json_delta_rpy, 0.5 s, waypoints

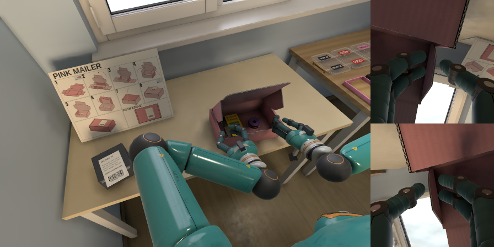R 512 -115 106, 95 1 -32, 5 98 20, 17, tips 0 -18 145, 12 16 147, -12 16 146. L 503 87 107, 94 8 -32, -15 97 -20, 17, tips 0 18 145, 12 -16 146, -12 -16 147. Base. Camera 140 255 657, 62 -4 -78, -16 -98 -8

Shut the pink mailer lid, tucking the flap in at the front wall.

{"right": {"position": {"x": -27.0, "y": -0.9, "z": 9.6}, "rotation": {"roll": 0.0, "pitch": -0.1, "yaw": -0.1}, "thumb": {"thumb_x": 0.0, "thumb_y": 0.1, "thumb_z": 0.1}, "index": {"index_x": 0.0, "index_y": -0.1, "index_z": 0.0}, "middle": {"middle_x": 0.0, "middle_y": 0.1, "middle_z": 0.0}}, "left": {"position": {"x": -27.0, "y": -1.5, "z": 8.8}, "rotation": {"roll": 0.5, "pitch": -0.3, "yaw": 0.0}, "thumb": {"thumb_x": 0.0, "thumb_y": 0.3, "thumb_z": 0.1}, "index": {"index_x": 0.0, "index_y": 0.1, "index_z": 0.0}, "middle": {"middle_x": 0.0, "middle_y": -0.1, "middle_z": 0.0}}}
